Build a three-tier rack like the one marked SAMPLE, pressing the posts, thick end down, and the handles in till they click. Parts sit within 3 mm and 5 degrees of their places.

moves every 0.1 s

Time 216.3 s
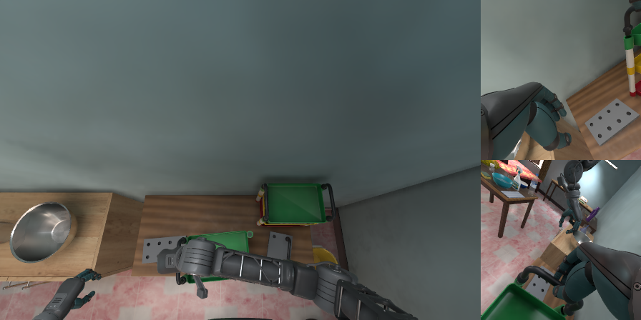C569 R447681233499600499401499487009t516536624i524561625m506560625r490544556e558645223 L373693214500600500500500400030t515476624i524430625m506431625r490459566e355560212 E500569

R500504500
R500507500
R501508500
R501506500
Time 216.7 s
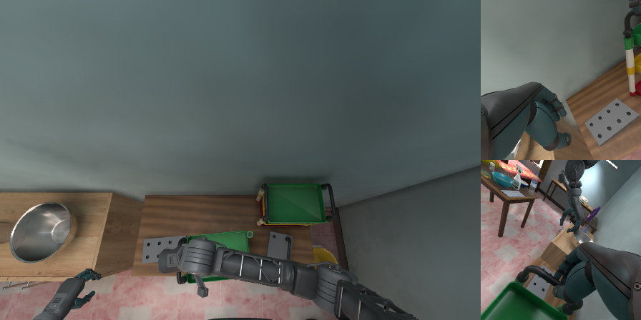C569 R447683233499600499401499487009t516536624i524561625m506560625r490544556e558645222 L373693214500600500500500400030t515476624i524430625m506431625r490459566e355560212 E500569

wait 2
R500500500
hold
R500503500
R500505500
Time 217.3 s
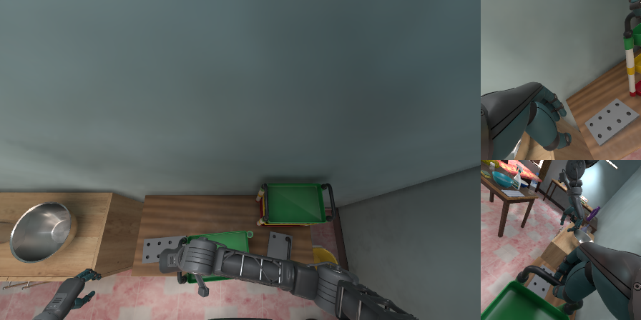C569 R447684233499600499401499487009t516536624i524561625m506560625r490544556e559645222 L373693214500600500500500400030t515476624i524430625m506431625r490459566e355560212 E500569

R500505500
hold
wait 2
Rt501507498i499496499m500497499
Rt499500500i500499500m500499500
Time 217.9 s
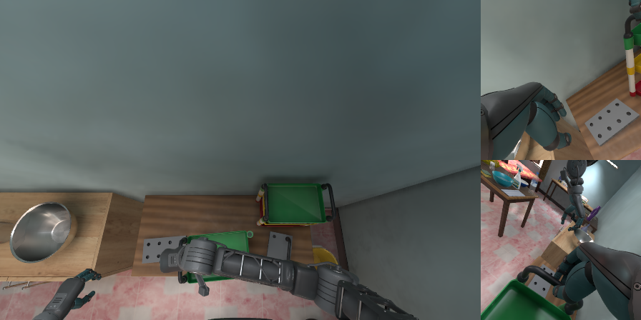C569 R447685233499600499401499487009t516536624i524561625m506560625r490544556e559645222 L373693214500600500500500400030t515476624i524430625m506431625r490459566e355560212 E500569

R500499500t500498500i500502500m500502500
Rt500496500i500504500m500504500
Ri500504500m500504500
Rt500496500m500502500r500499501
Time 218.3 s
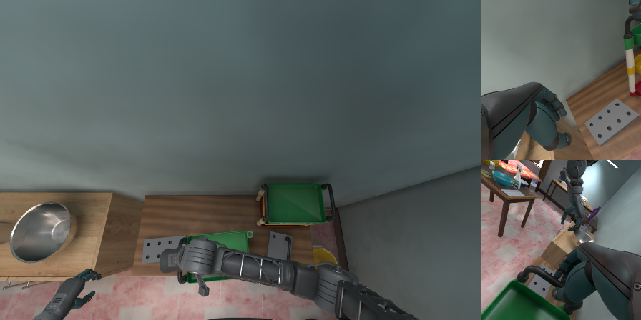C569 R447685233499600499401499487017t515532624i524564625m506564625r490544556e559645222 L373693214500600500500500400030t515476624i524430625m506431625r490459566e355560212 E500569

Rt500497500m500501500r500498504
Rt500497500r500497507
R499498500500501500500m500501500r500498507
R499495500500502500500r500499505
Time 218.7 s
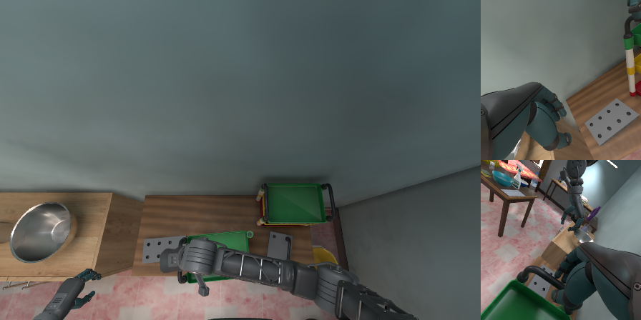C569 R447685233499600499401499487021t515529624i524565625m506565625r490540562e559645222 L373693214500600500500500400030t515476624i524430625m506431625r490459566e355560212 E500569

R499492500500502500500r500500503
R499492500501502499500e497500495
R499493500r500500501
R499496499500501500500
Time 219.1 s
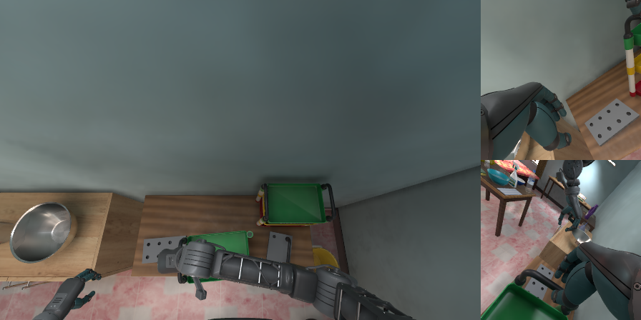C569 R447682233500600500401500490022t515529624i524565625m506565625r490540565e558645221 L373693214500600500500500400030t515476624i524430625m506431625r490459566e355560212 E500569

hold
hold
hold
Rt500504500i500495500m500495500
hold
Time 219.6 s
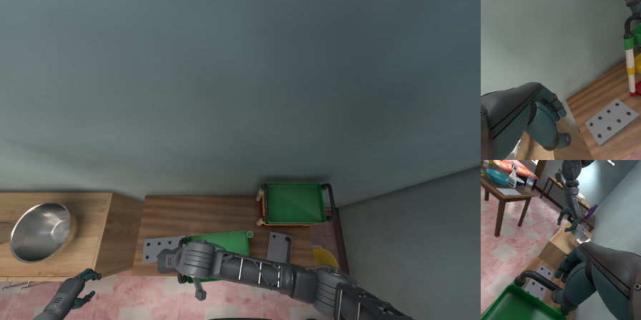C569 R447682233500600500400500490020t515529624i524564625m506564625r490540566e558645221 L373693214500600500500500400030t515476624i524430625m506431625r490459566e355560212 E500569

Ri500495500m500495500
Rt500503500i500495500m500495500
Rt500503500i500495500m500495500
Rt500503500i500495500m500495500
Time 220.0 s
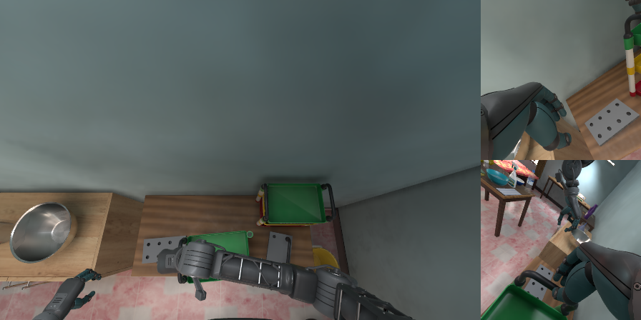C569 R447682233500600500400500490009t515534624i524557626m506557625r490540566e558645221 L373693214500600500500500400030t515476624i524430625m506431625r490459566e355560212 E500569

Rt500503500i500494500m500495500
Rt500503500i500495500m500495500
Rt500504501i500496500m500496500
hold
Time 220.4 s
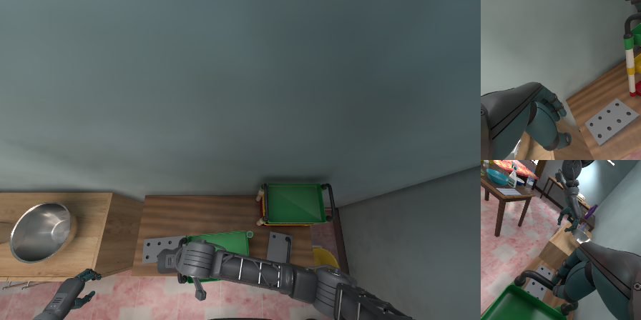C569 R447682233500600500400500490000t516537624i524552626m506551625r490540566e558645221 L373693214500600500500500400030t515476624i524430625m506431625r490459566e355560212 E500569

R500501500t499505500
R500503500t500505498i499497499m500498499
R501507500t501514495i498493497m500493497r500500498
R503512500t503524489i496488495m499489494r500500497
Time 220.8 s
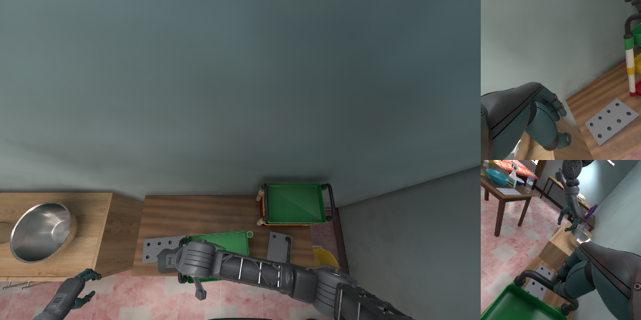C569 R447682233499600500400499490000t515541624i524550625m506549624r490540565e558645220 L373693214500600500500500400030t515476624i524430625m506431625r490459566e355560212 E500569

R505515499t502519492i497491496m499493496
R507519499i498490496m499493497r500500497
R507521500t502511496i499493497m500496499r500500497
Rt501505498i499495498m501499500r500501498
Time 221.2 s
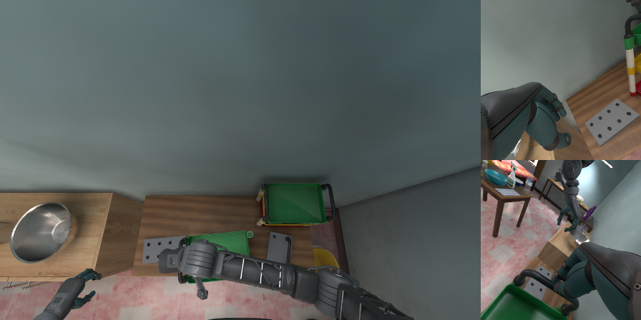C569 R447683233497600500400497491000t516543623i525550626m505546623r490540561e559646220 L373693214500600500500500400030t515476624i524430625m506431625r490459566e355561212 E500569

R506517498m501500501
R504510499r500500501
R503503499r500500502
R502497499
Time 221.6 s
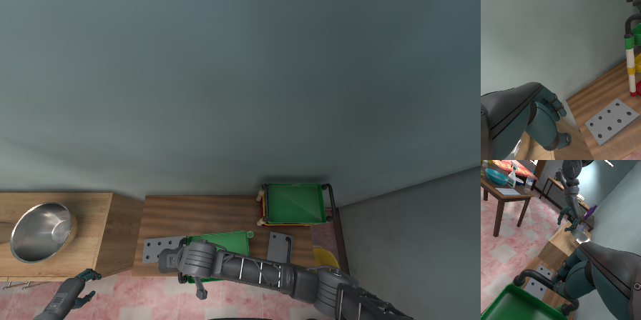C569 R447683233499600500400499490000t516542623i524551626m506545623r490541561e558646220 L373693214500600500500500400030t515476624i524430625m506431625r490459566e355560212 E500569

R501495499
hold
Rt500507498i499496498m500500499
Rt500508498m500499499
Rt500509497i498495498
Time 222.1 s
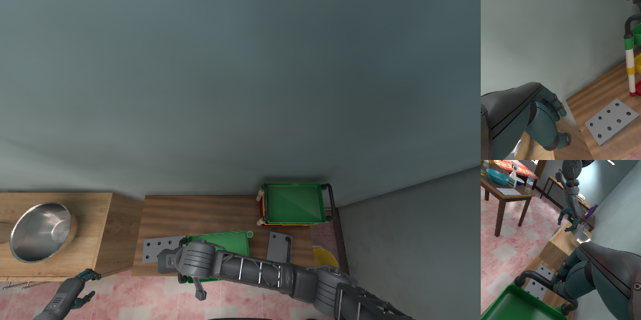C569 R447682233500600500400500490000t516543624i524550625m506547624r490541562e558645221 L373693214500600500500500400030t515476624i524430625m506431625r490459566e355560212 E500569

Rt500506498i498497499m500500499
Rt499497500i500504500m500508501r500499501
Rt499488500i500512500m501516501r500499503
Rt499484501i501516501m501517502r500499504
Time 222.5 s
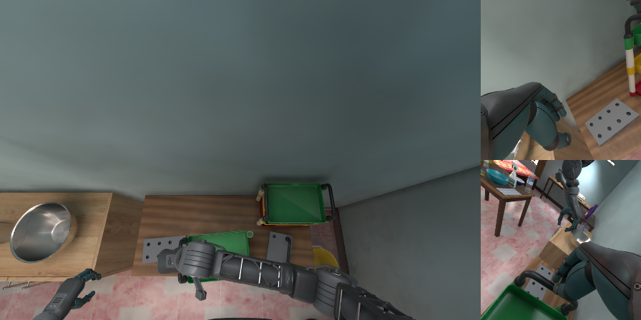C569 R447682233500600500400500490006t516537624i524558625m507558625r490540564e558645221 L373693214500600500500500400030t515476624i524430625m506431625r490459566e355560212 E500569

Ri500511500m500512501
hold
hold
Ri500501500
R500502500
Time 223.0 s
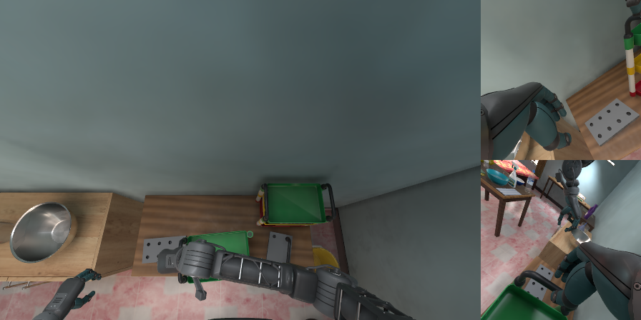C569 R447682233500600500400500490024t515527625i524566625m506566625r490540566e558645221 L373693214500600500500500400030t515476624i524430625m506431625r490459566e355560212 E500569

R500505500500499500500
R500508500
R500509500500499500500
R500507500
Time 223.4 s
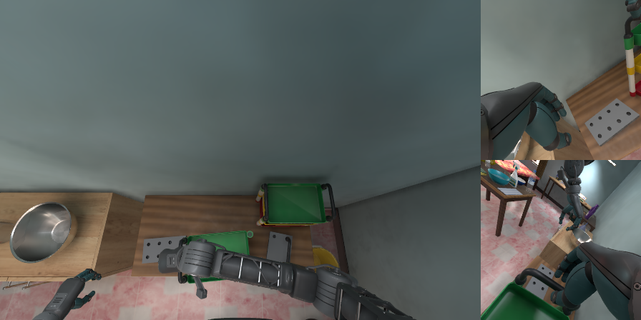C569 R447684233500600500401500489025t515527625i524566625m506566625r490540566e558645221 L373693214500600500500500400030t515476624i524430625m506431625r490459566e355560212 E500569

R500504500
hold
hold
R500500500
Rt500506500i500495500m500495500
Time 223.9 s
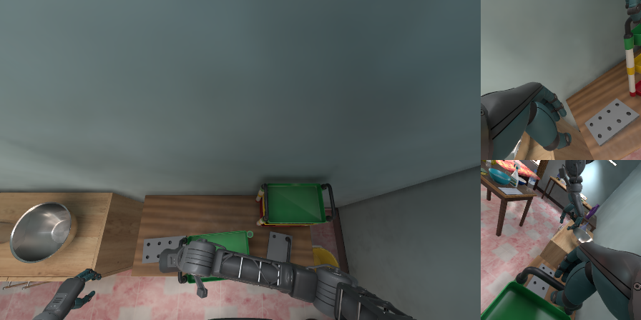C569 R447685233500600500401500489024t515527625i524566626m506566625r490540566e558645221 L373693214500600500500500400030t515476624i524430625m506431625r490459566e355560212 E500569

hold
Rt500506500i500494500m500495500
Rt500505500i500495500m500495500
Rt500505499i499497499m500497499r500500499
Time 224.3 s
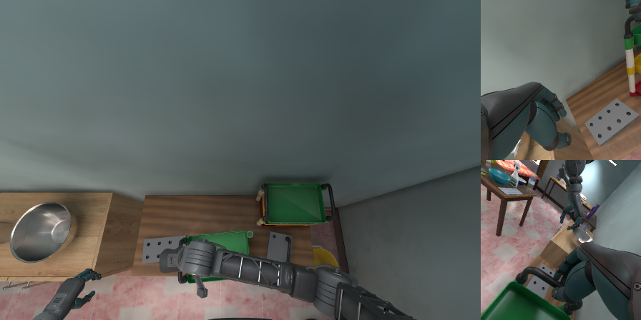C569 R447685233500600500401500489012t516533625i524560626m506560626r490540566e558645221 L373693214500600500500500400030t515476624i524430625m506431625r490459566e355560212 E500569

Rt500510497i499495498m500495498r500500497
Rt501516494i498492497m499493496
Rt501516494r500500497
R500498500t501516494i499491497m499492497r500500497
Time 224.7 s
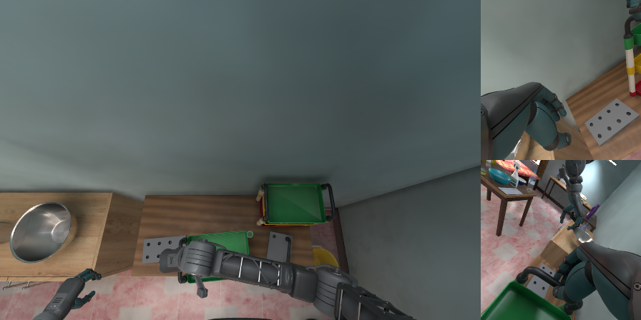C569 R447686233500600500401500489009t515536624i523559625m506559625r490540563e558645221 L373693214500600500500500400030t515476624i524430625m506431625r490459566e355560212 E500569

R500495500
R500494500r500500497
Rr500501497
hold
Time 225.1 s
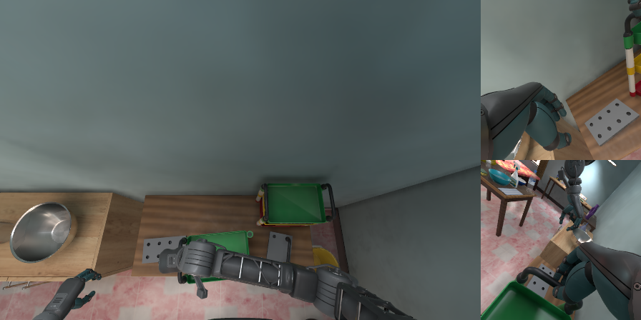C569 R447684233500600500401500489008t515535624i524559625m506558625r490541559e558645221 L373693214500600500500500400030t515476624i524430625m506431625r490459566e355560212 E500569

Rm500493497r500501497
hold
R499501500
R499504500t502516494r500501499
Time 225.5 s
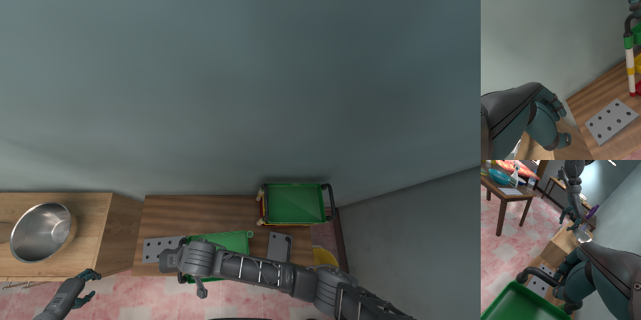C569 R447684233500600500401500489008t515535624i524559625m506558625r490541557e558645221 L373693214500600500500500400030t515476624i524430625m506431625r490459566e355560212 E500569

R500505500
R500503500
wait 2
Rt501508498i499496499m500496499
Rt500501500i500500501m500499500
Rt500498500i500502500m500502500
Rt500496500i500504500m500504500
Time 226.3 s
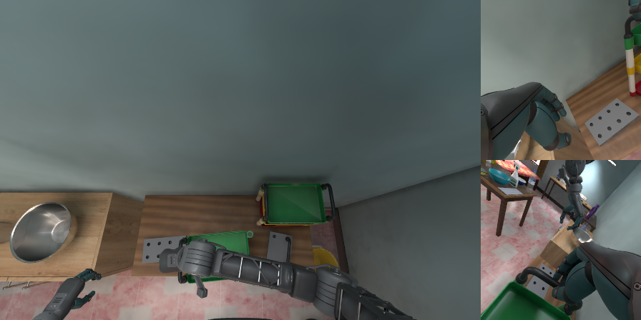C569 R447685233500600500401500489011t515533624i524560626m506560625r490542556e558645221 L373693214500600500500500400030t515476624i524430625m506431625r490459566e355560212 E500569

Rt500490499i500511499m500511499r500499502
Rt500488500i500512500m500512500r500499505
Rt500491500r500498506
Rr500499506
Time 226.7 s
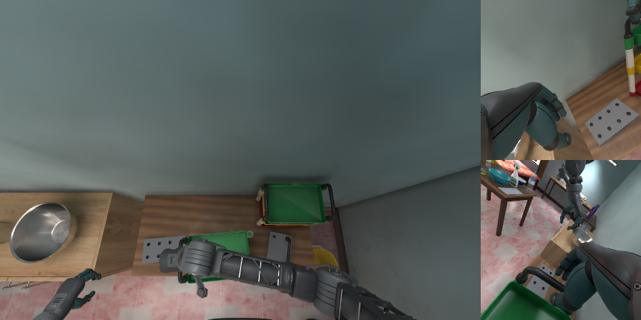C569 R447686233500600500401500489034t515522624i524572625m506572625r490541560e558645221 L373693214500600500500500400030t515476624i524430625m506431625r490459566e355560212 E500569

Rm500501500r500500505
hold
R500494500
R501483500r500500501
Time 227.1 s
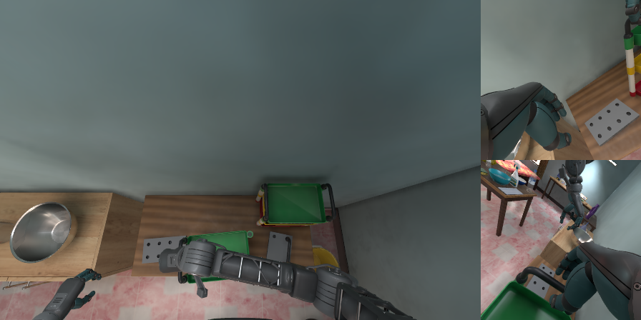C569 R447685233500600500401500489037t515521624i524573625m506572625r490541565e558645221 L373693214500600500500500400030t515476624i524430625m506431625r490459566e355560212 E500569

R506474503
R516471508500501499500
R530476514500502499500
R542485518500503500500
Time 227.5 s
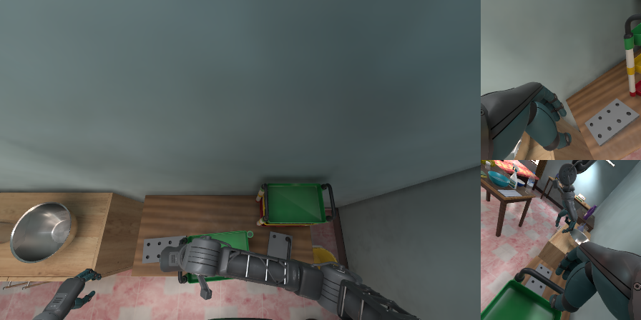C569 R453674236500600500400500490037t515521624i524573625m506573625r490540566e562645223 L373693214500600500500500400030t515476624i524430625m506431625r490459566e355560212 E500569

R551496521500503500500
R554503520500503500500
R554508518500503500500e551490493
R554512515500503500500
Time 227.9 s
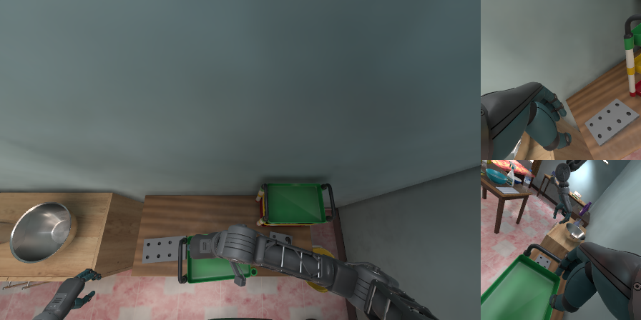C569 R474674244500600500400500495037t515521624i524573625m506573625r490540566e582642222 L373693214500600500500500400030t515476624i524430625m506431625r490459566e355560212 E500569

R554516512500503499500
R554518511500503499500
R553521507500503500500
R552524503500503500500
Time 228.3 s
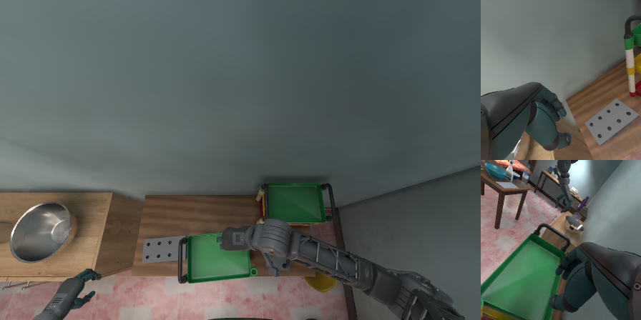C569 R496681249500600500400500499037t515521624i524573625m506573625r490540566e603633218 L373693214500600500500500400030t515476624i524430625m506431625r490459566e355560212 E500569

R552526500500503500500
R550527498500503500500
R549529495500503500500
R548532493500503500500
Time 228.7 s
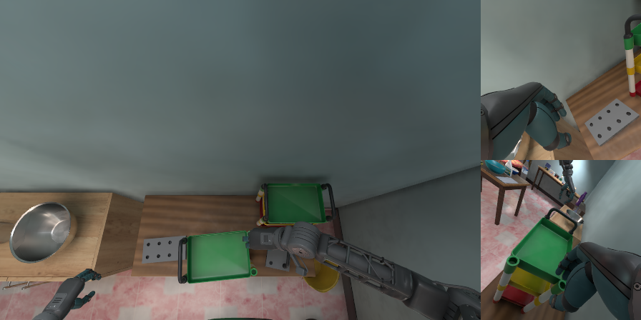C569 R517692248499600500400499503037t515521624i524573625m506573625r490540566e619621212 L373693214500600500500500400030t515476624i524430625m506431625r490459566e355560212 E500569

R547534491500503500500
R545535489500503500500
R542537487500503500500
R540540487500503499500
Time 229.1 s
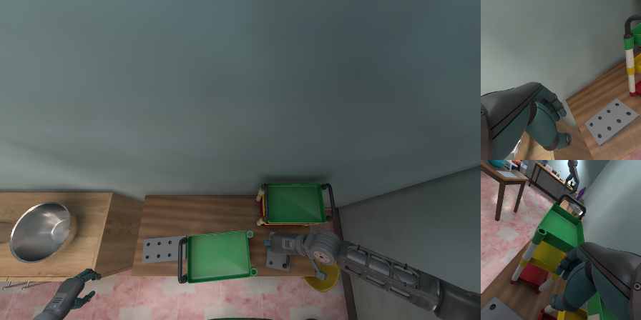C569 R536706244499600500400499508037t515521624i524573625m506573625r490540566e628611210 L373693214500600500500500400030t515476624i524430625m506431625r490459566e355560212 E500569

R537542487500503499500
R533544487500503500500
R530546488500503500500
R526547490500503500500e491512503
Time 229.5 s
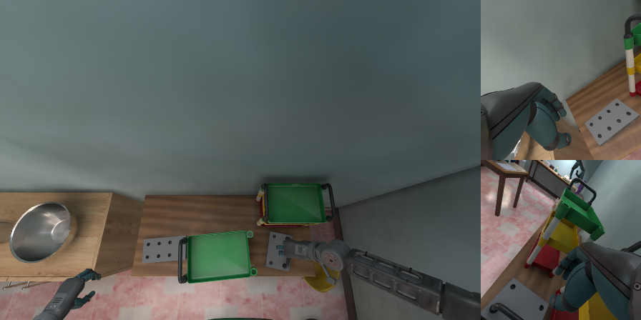C569 R550724238500600500401500512037t515521624i524573625m506573625r490540566e628610211 L373693214500600500500500400030t515476624i524430625m506431625r490459566e355560212 E500569

R521547491500503500500e484521491
R516549492500503500500e477529480
R512547494500503500500
R507539497
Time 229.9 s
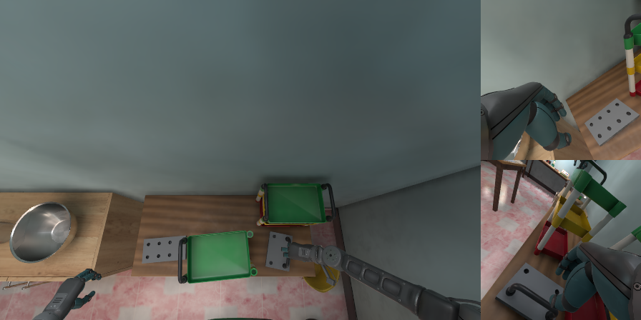C569 R557744235499600499401499517037t515521624i524573625m506573625r490540566e619621205 L373693214500600500500500400030t515476624i524430625m506431625r490459566e355560212 E500569

R504527499
R501514500
hold
hold
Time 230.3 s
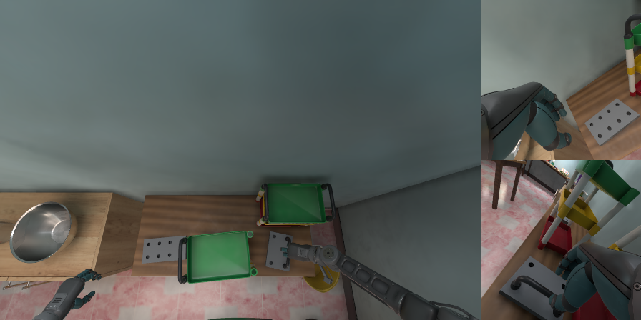C569 R558751235499600500401499517037t515521624i524573625m506573625r490540566e614626202 L373693214500600500500500400030t515476624i524430625m506431625r490459566e355560212 E500569

R500499500500501500500
R500500500
hold
hold
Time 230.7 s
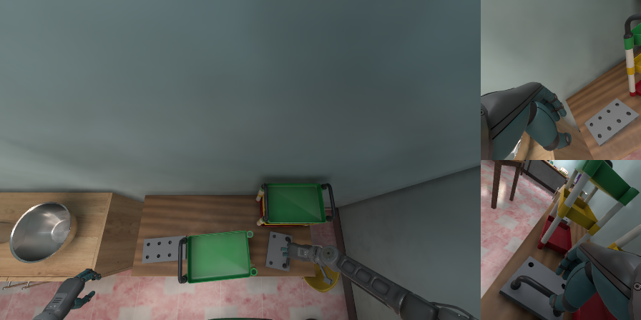C569 R558751235499600499402499518037t515521624i524573625m506573625r490540566e614626202 L373693214500600500500500400030t515476624i524430625m506431625r490459566e355560212 E500569

R500506499
R500514497
R499521497
R499524498
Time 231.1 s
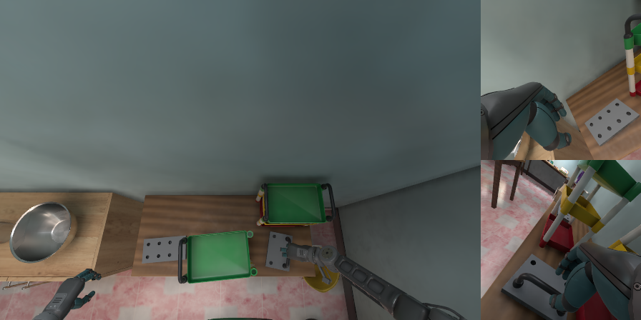C569 R558756234499600500402499518037t515521624i524573625m506573625r490540566e609629201 L373693214500600500500500400030t515476624i524430625m506431625r490459566e355560212 E500569

R499522500
R499517500
R500509500
hold
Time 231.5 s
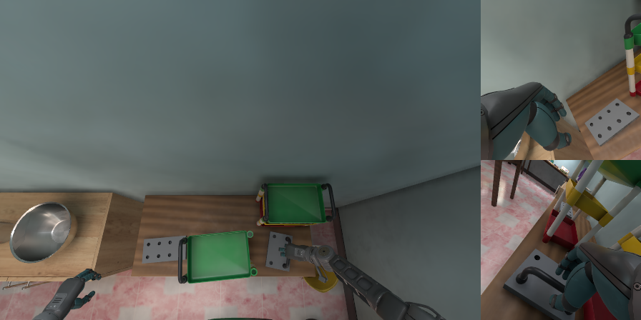C569 R558763234499600500402499518037t515521624i524573625m506573625r490540566e602634201 L373693214500600500500500400030t515476624i524430625m506431625r490459566e355560212 E500569

hold
R500500500
Rt500505500i499494500m500494500
Rt500511500i499488500m500488500
Rt500511500i500488500m500488500
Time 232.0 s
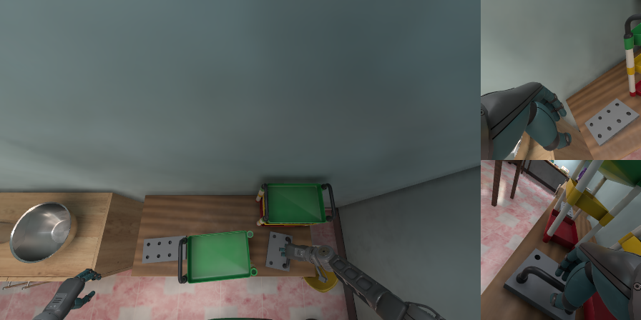C569 R558763234499600500402499518027t515525624i524567626m506567625r490540566e601634201 L373693214500600500500500400030t515476624i524430625m506431625r490459566e355560212 E500569

Rt500510500i500494500m500495500
Rt500503500i500495500m500496500
Rt500503500m500497500
Ri500498499m500498499
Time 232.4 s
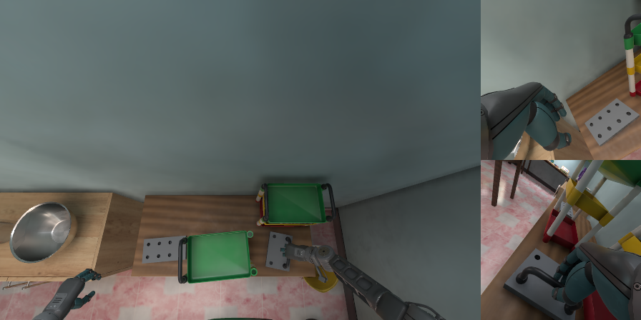C569 R558763234499600500402499518012t515533624i524559626m506560626r490540566e602634201 L373693214500600500500500400030t515476624i524430625m506431625r490459566e355560212 E500569

Rt501509497i499496498m500497498r500500498
Rt501515494i499494497m500494497r500500497
Rt501516494i499493497
R500499500i499492498m499492497r500500497
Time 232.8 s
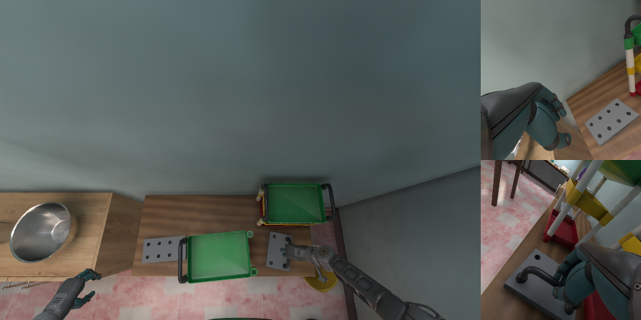C569 R558763234499600500402499518009t515535623i524559625m507559625r490541563e602634201 L373693214500600500500500400030t515476624i524430625m506431625r490459566e355560212 E500569

R501490501r500500497
R501477501e525483502
R501462501500499499500i498492497r500501497
R500451501500498500500
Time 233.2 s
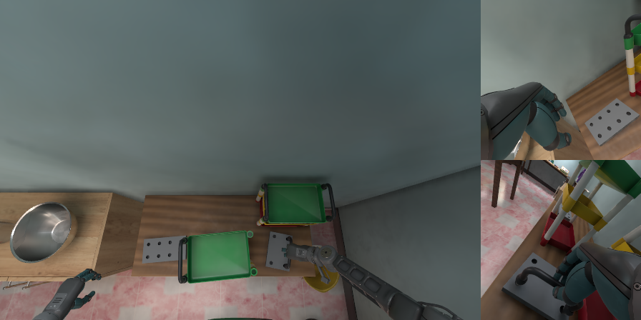C569 R558755234500600500401500517009t515535624i524559625m506559625r490541560e611628202 L373693214500600500500500400030t515476624i524430625m506431625r490459566e355560212 E500569

R496445500500496501500
R494444499500496501500m500493497r500501497
R490445501500496501500
R488445501500496501500
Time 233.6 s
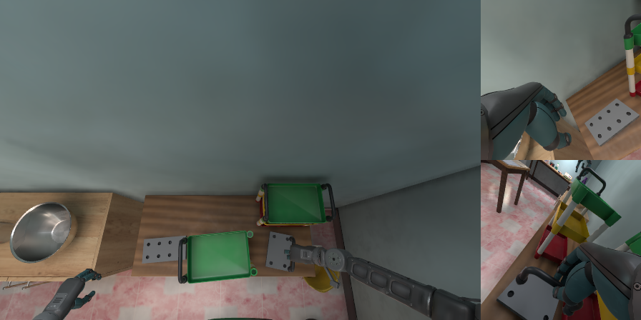C569 R556732234500600500401500512009t515535624i523559625m506559625r490542557e626612208 L373693214500600500500500400030t515476624i524430625m506431625r490459566e355560212 E500569

R484446502500495501500
R481447501500495500500
R478449502500496500500
R476450502500496500500
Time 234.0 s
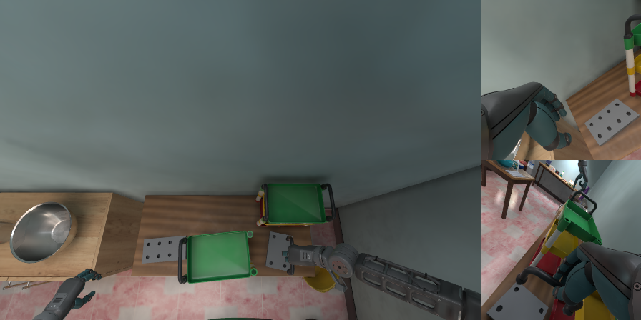C569 R549711235499600500400499505009t515535624i523559625m506559625r490542556e633602209 L373693214500600500500500400030t515476624i524430625m506431625r490459566e355560212 E500569

R473452504500495501500
R469454504500495501500
R466456504500496501500
R463458504500496500500
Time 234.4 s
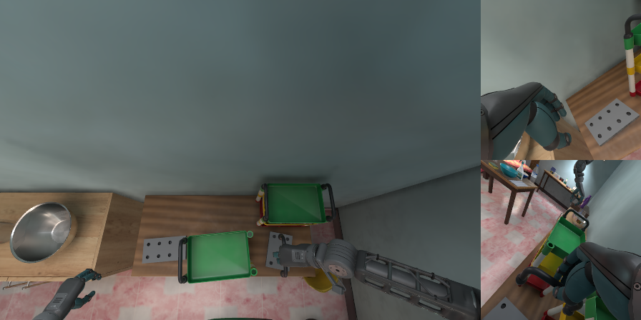C569 R537691236499600501400499499009t515535624i523559625m506559625r490542556e634600209 L373693214500600500500500400030t515476624i524430625m506431625r490459566e355560212 E500569

R460462505500495500500
R456466506500495501500
R454473506500496501500
R455482505500496500500
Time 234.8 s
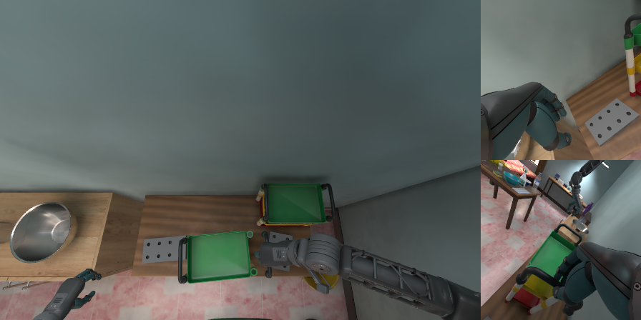C569 R519678239498600501400498492009t515535624i523559625m506559625r490542556e626612212 L373693214500600500500500400030t515476624i524430625m506431625r490459566e355560212 E500569

R466496504500497500500
R479507502500498501500
R492509500
hold
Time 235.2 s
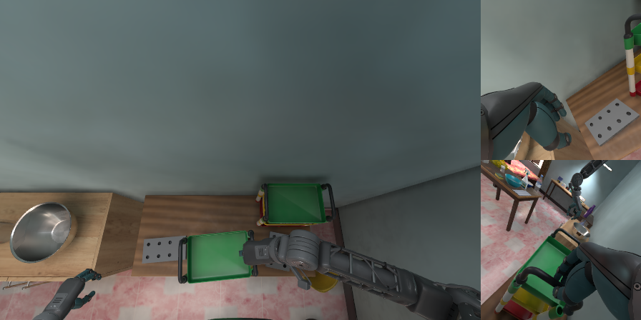C569 R509678240498600500401498489009t515535624i523559625m506559625r490542556e618622214 L373693214500600500500500400030t515476624i524430625m506431625r490459566e355560212 E500569

hold
hold
R501502499499499500500
R501504498
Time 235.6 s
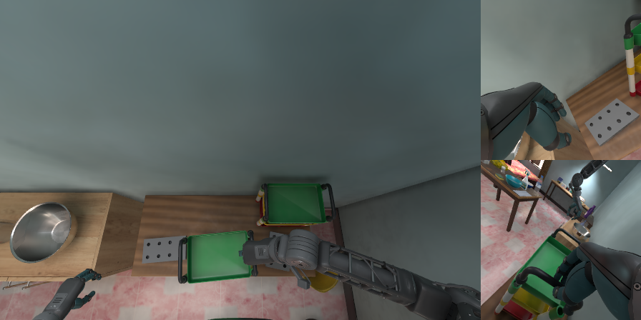C569 R509679239498600500401498489009t515535624i523559625m506559625r490542556e618622214 L373693214500600500500500400030t515476624i524430625m506431625r490459566e355560212 E500569

R501505498498499499500
hold
R500502500
R500503500
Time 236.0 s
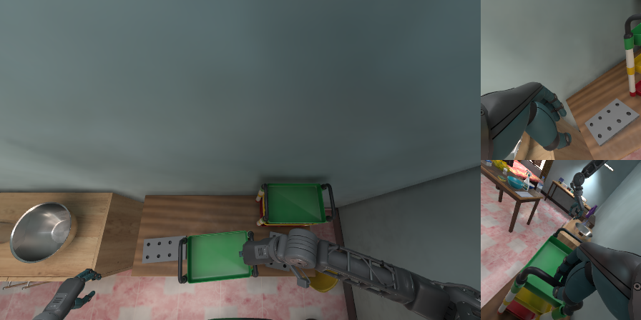C569 R510680239498600498401498488009t515535624i523559625m506559625r490542556e617623214 L373693214500600500500500400030t515476624i524430625m506431625r490459566e355560212 E500569

R500504500
R500504500
R500506500
R500508500
